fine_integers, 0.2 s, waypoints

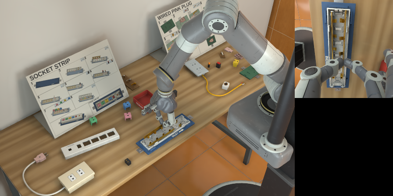R 403 269 65, 3 0 -100, 100 8 3, 0, tips 0 -11 175, 30 99 175, 0 8 177, -30 99 175. Base. Camera -527 1008 1318, 60 -42 -68, -58 -82 0
40264,26939,6502,21184,22947,266,0,0,-1143,17525,3034,9921,17503,0,835,17735,-3034,9930,17496,0,0,0

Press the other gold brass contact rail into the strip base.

40268,26915,5710,21210,22968,262,0,0,-420,17206,3034,9901,17515,0,-345,17209,-3034,9907,17509,-1,1,1
